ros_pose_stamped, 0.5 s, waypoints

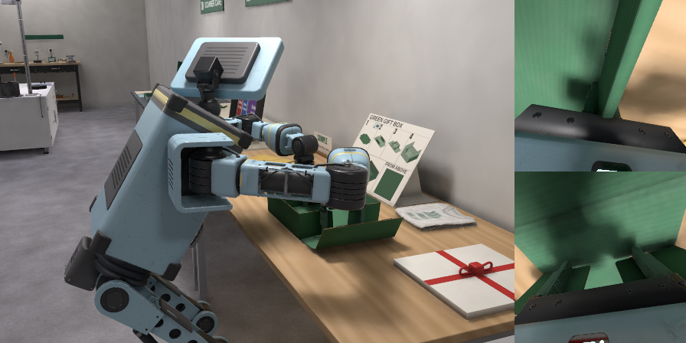R 499 -162 827, 1 0 -100, -100 1 -1, 110. L 495 121 816, 0 1 -100, -1 100 1, 9. Base. Camera -182 -1409 1404, 30 91 -27, 95 -32 -1
right_pose: {position: {x: 0.4993, y: -0.1624, z: 0.8269}, orientation: {x: -0.703, y: 0.711, z: -0.001, w: 0.004}}
right_gripper: {position: 0.1100}
left_pose: {position: {x: 0.4952, y: 0.1211, z: 0.8157}, orientation: {x: 0.007, y: -1.000, z: -0.007, w: 0.000}}
left_gripper: {position: 0.0090}
base: {forward: 0.0000, left: 0.0000, turn_left: 0.000}

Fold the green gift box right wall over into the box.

right_pose: {position: {x: 0.4993, y: -0.1182, z: 0.8268}, orientation: {x: -0.703, y: 0.711, z: 0.000, w: 0.004}}
left_pose: {position: {x: 0.4937, y: 0.1219, z: 0.8067}, orientation: {x: 0.007, y: -1.000, z: -0.027, w: 0.001}}
left_gripper: {position: 0.0007}
base: {forward: 0.0000, left: 0.0001, turn_left: 0.000}
